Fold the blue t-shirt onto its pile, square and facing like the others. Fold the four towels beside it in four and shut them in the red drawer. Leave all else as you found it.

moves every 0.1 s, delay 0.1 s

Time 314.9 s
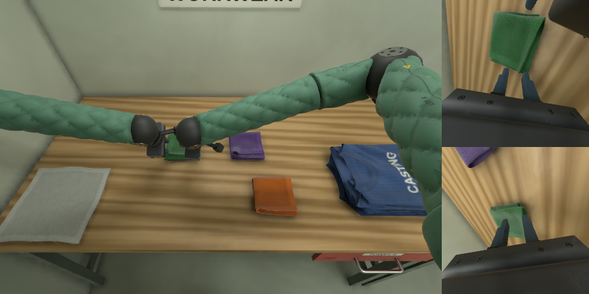C548 R476652381495588547492546412028e597564359 L447653385506588547506547412030e337549320 E500548

R518480492488514504500 L497480516488491499500
R518481492488516504506 L497479518489489499500
R517483492490517503500 L498482519490489499500
R514485492491517503500 L498485519491489499503
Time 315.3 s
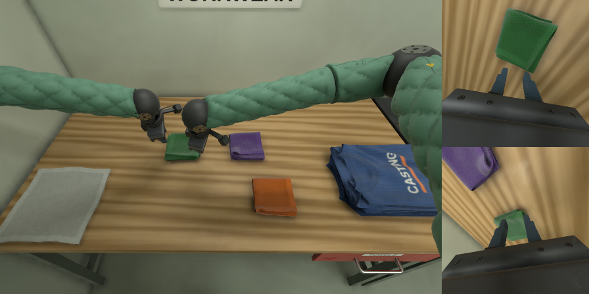C548 R483645378498595532472530409034e605562357 L445645391502595532518531407033e340542323 E500548

R512488492492517503500 L498488519492489499500
R509491492493516503500 L500491518493489498500
R504493490494515503500e501505499 L501493518494490498500e516499515
R501495488495515503503 L501494518495491499500
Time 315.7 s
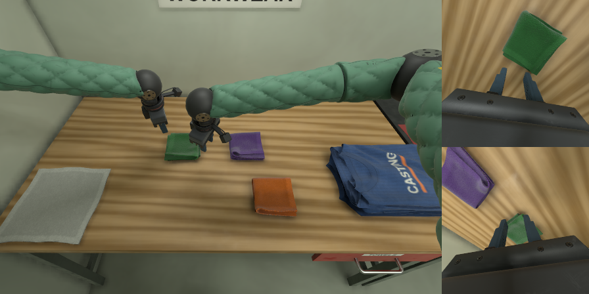C548 R487641375500598522450519415034e610563354 L445641400501598521533520408036e344539326 E500548

R499495486495516503500 L503494520495491499500
R498496485495516502500 L504496521496491499500
R497497485496516502500 L505496523496491499500
R496497485497516502500 L505497523497491499500
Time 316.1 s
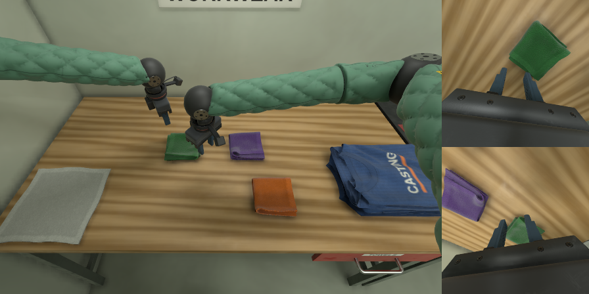C548 R486639369501599515432511428037e610565354 L445640408500599515545513412036e349538331 E500548

R495496485497516502500 L506496523497490499500e520506517
R495497484497516502500 L507496522497490499500e522505518
R494498485497517502500 L508496519497491499500e523504518
R494497487497517502500 L509497517498491499503
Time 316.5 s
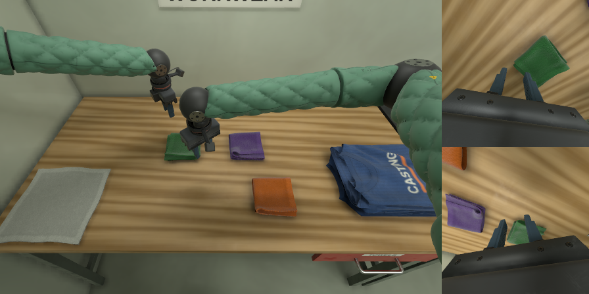C549 R484639363501599510417506445037e608569354 L448639418500600509557508418036e355539336 E500548

R493497490497517502500e492506502 L508497514498491499500
R493498492498517501500e492507502 L508497511498491500500
R492498494498517501500e491508502 L509497507498491500500
R491499496498516501500 L510498503499491500500
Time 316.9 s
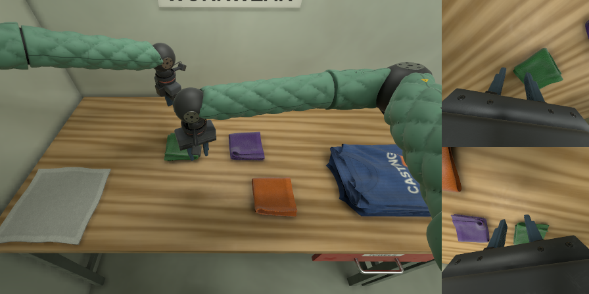C549 R480638360501600507405503468037e605571355 L451639424500600506568504426039e361539340 E500548

R490498498498516501500 L511498500499492500500
R488499499499516501500 L512499499499492500500
R485499499499517501500 L513499499498491499500
R482499500498517501500 L515498499498491499500
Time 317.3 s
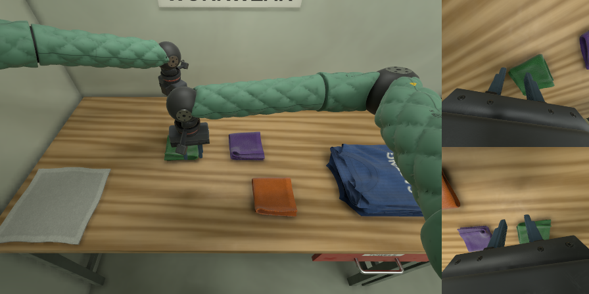C549 R475638359501600504400501491037e601574356 L455639424500600504576503435039e365540343 E500548

R479498500498516501500 L516498499499492500500
R477498501499516500500 L518498498499492500500
R475498502499517500500 L520498498499492500500e520505512
R473499503499517500500 L521498499499492500500e521504512
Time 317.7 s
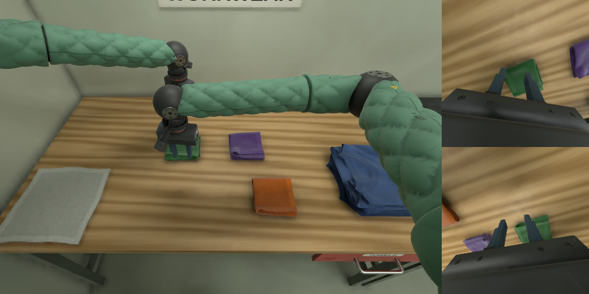C549 R466638360501600501401501514037e593577358 L462639424500600502583501445039e369541345 E500548

R472499504500517501500 L521498499499492500500e523503513
R473499504500516501500 L520498499499492500500e520506511
R478498504500513500500 L517498499500493500500
R485498503500509500500 L513499498500495500500
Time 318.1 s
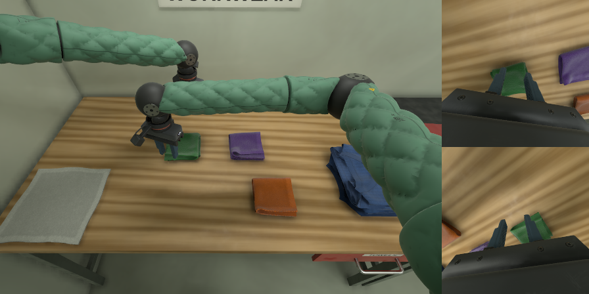C549 R455638362501600500407501537037e581580359 L470638424500600500589500455039e376540349 E500548

R492498502
Re498501500
L501498499
hold
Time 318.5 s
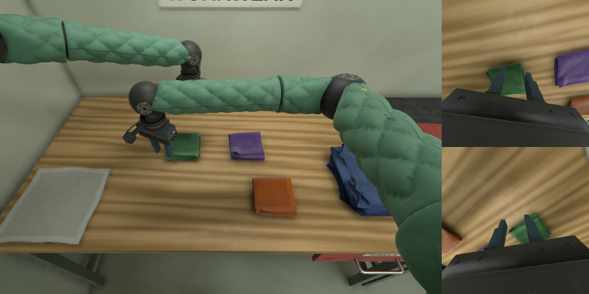C549 R452638363501600500409501542037e577581360 L472638424500600500590500457039e378540350 E500548

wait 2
L501499500
R501499499
hold
R501499499500501500500
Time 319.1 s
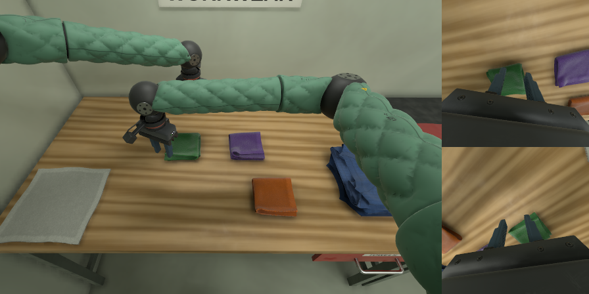C549 R452638363501600500409501542037e577580360 L472639424500600500590500457039e378540350 E500548

hold
hold
B499499504
B495495515
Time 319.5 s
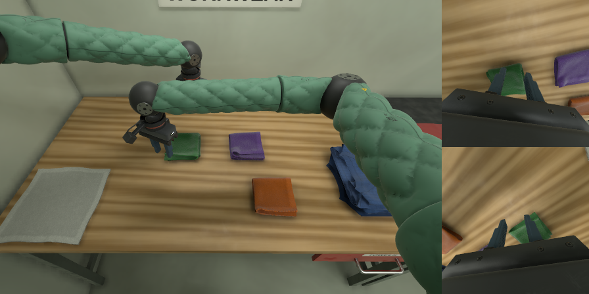C549 R452638363501600500410501543037e577581360 L472639424500600500590500457039e378540350 E500548

L500498499 B489490531
B483484546
B478480558
B475476569
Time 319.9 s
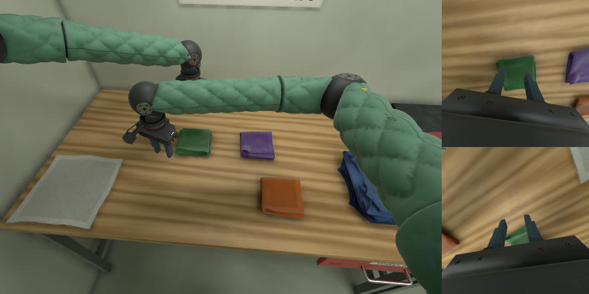C549 R452638362501600500410501543037e579580358 L472639423500600500590500457039e380540352 E500548

B474475572
B473474574
B475476569
B478480561
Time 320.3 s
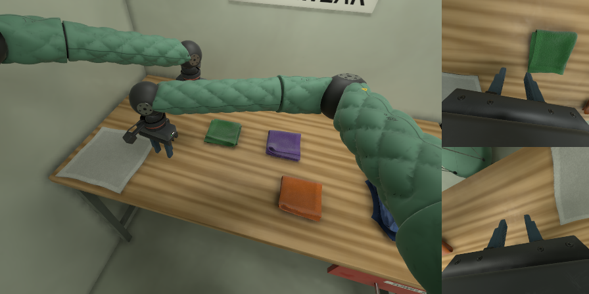C548 R452638363501600500410501543037e580581360 L472638424500600500590500457039e381540355 E500548

B482484549
B487489534
R501499500 B494495517
hold
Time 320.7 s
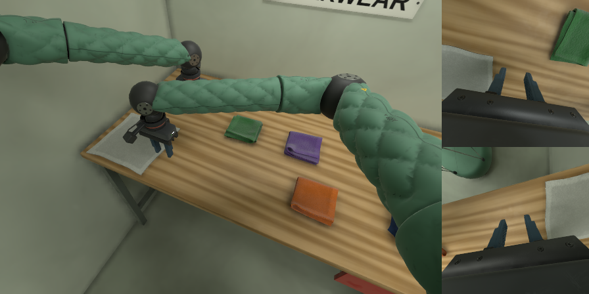C548 R452638364501600500410501543037e578581361 L472639425500600500590500457039e379541352 E500548

hold
hold
hold
hold
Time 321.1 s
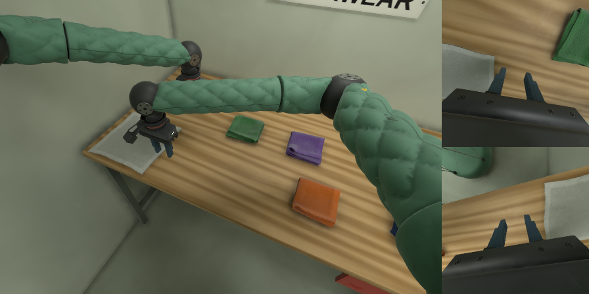C549 R452639363501600500410501543037e577581359 L472639424500600500590500457039e378540350 E500548

hold
hold
hold
R491504500501500501500 L492504498501500501500
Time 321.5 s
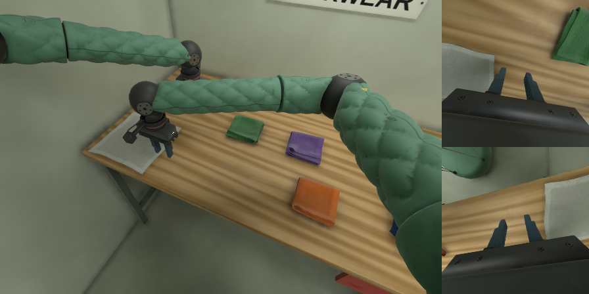C549 R452638363501600500410501543037e577581360 L472639425500600500590500457039e378540350 E500548

R480510501501500503500 L482510496501500503500
R469518502502499504500 L473518494501500504500
R465524504502499504500 L470523495502500504500e493511497
R464529506502499504500 L469528498
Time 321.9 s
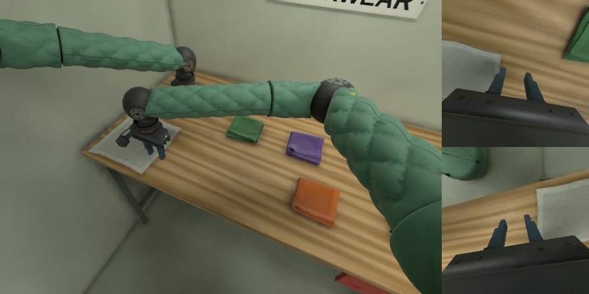C549 R442644364497600502409497542037e571584360 L464644423496600501590504457039e374542349 E500548

R466530509501500503500 L473529502501499502500
R469533510e468518495 L478534505
R474534511e469515495 L482533506500500501500
R480528509501500501500e475515494 L487529505
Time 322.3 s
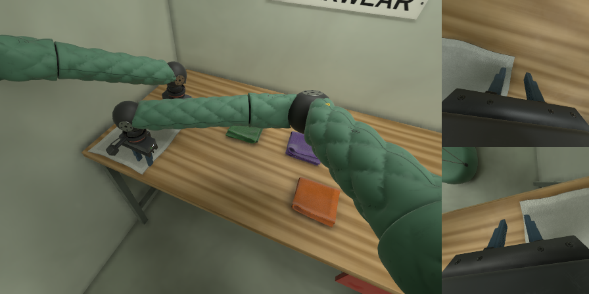C549 R429658368494600502410494542037e559591358 L454658425494600503591506458039e371547347 E500548

R487520506e482515494 L491520503
R494510502e489509496 L496509501
hold
L502497499
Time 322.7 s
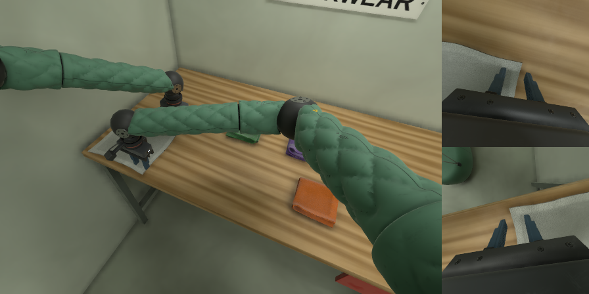C549 R424666371494600503410493542037e553596356 L450666426494600502590507458039e371552346 E500548

hold
hold
hold
R500507499 L501507499
R500515499 L502515498
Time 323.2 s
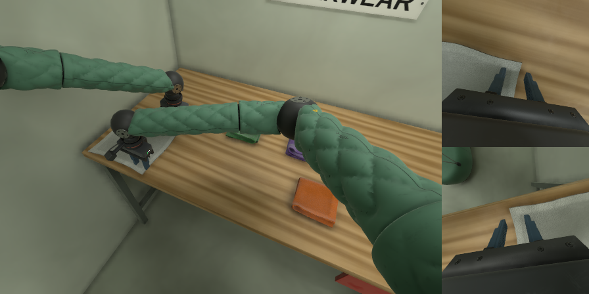C549 R424666371494600503410493542037e552596357 L450666426494600503590507458039e371552347 E500548

R500515499 L502515498
R500508499 L501509499501500501500
R500504499 L501505499
R501505499 L501504498e508508504
